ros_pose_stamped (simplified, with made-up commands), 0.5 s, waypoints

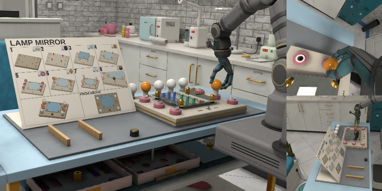R 460 -102 940, 22 40 -89, -40 -79 -46, 34, tips 11 15 104, 20 60 105, 5 61 105. Base. Camera -549 951 1234, 80 -55 -24, -56 -83 4
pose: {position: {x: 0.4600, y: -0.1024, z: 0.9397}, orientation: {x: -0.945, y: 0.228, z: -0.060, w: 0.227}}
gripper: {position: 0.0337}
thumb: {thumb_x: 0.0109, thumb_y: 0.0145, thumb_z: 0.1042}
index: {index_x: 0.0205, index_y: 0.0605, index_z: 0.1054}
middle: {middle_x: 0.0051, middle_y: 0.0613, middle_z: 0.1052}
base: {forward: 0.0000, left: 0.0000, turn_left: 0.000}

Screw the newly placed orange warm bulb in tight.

pose: {position: {x: 0.4577, y: -0.1001, z: 0.9402}, orientation: {x: -0.842, y: 0.486, z: -0.120, w: 0.200}}
gripper: {position: 0.0180}
thumb: {thumb_x: 0.0159, thumb_y: 0.0347, thumb_z: 0.1000}
index: {index_x: 0.0193, index_y: 0.0502, index_z: 0.1031}
middle: {middle_x: 0.0047, middle_y: 0.0495, middle_z: 0.1014}
base: {forward: 0.0001, left: -0.0002, turn_left: 0.000}
